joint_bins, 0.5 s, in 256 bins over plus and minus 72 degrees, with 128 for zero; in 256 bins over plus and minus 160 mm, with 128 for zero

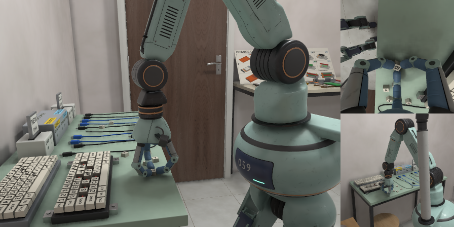R joints 7 24 128 3 20 28, 356 -49 855, 0 0 -100, 78 -63 0, 16, tips 0 -15 132, 14 8 132, -14 8 132. Torso joints 275. Base. Camera 646 564 1173, -48 -85 -23, -87 49 -2

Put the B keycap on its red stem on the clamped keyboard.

127 132 99 126 153 111 1 128 128 128 128 128 128 128 128 128 128 128 128 128
